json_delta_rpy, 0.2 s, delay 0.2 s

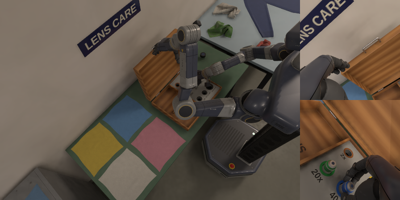R 461 57 56, 3 0 -100, 94 34 3, 18, tips 15 29 124, 24 62 125, 6 62 125, -10 43 56, -22 42 51. L 519 244 486, 0 0 -100, -100 0 0, 96, tips 15 12 123, 21 -106 124, 4 -106 125, -13 -107 122, -28 -104 102. Base. Camera 104 732 1224, 39 -29 -87, -75 -66 -11

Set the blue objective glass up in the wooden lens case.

{"right": {"grip": 0.32, "thumb": {"thumb_x": -0.1, "thumb_y": -5.8, "thumb_z": 0.0}, "index": {"index_x": 0.0, "index_y": 6.6, "index_z": 0.1}, "middle": {"middle_x": 0.0, "middle_y": 6.4, "middle_z": 0.1}, "ring": {"ring_x": 0.3, "ring_y": -0.4, "ring_z": 1.8}, "little": {"little_x": 0.3, "little_y": -1.0, "little_z": 1.0}}}
